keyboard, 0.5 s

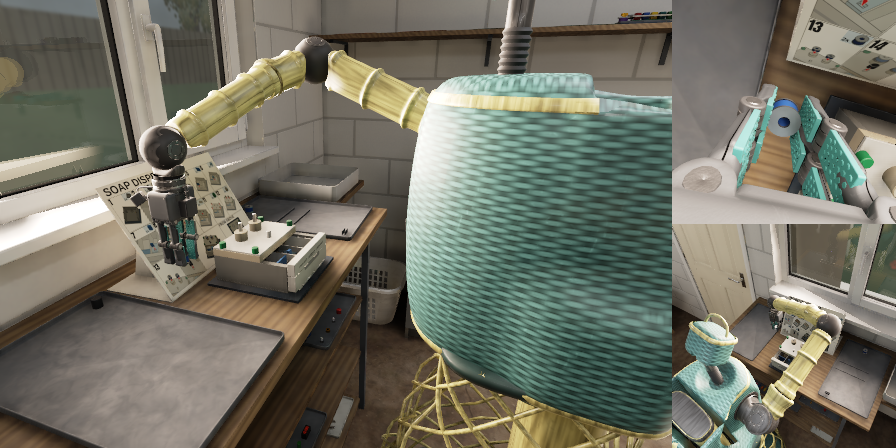R -341 371 761, -1 100 0, 33 0 94, 26. Base. Camera 1397, 0 37 93, 100 1 0

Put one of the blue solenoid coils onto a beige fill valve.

> d68 r51 w99 x26
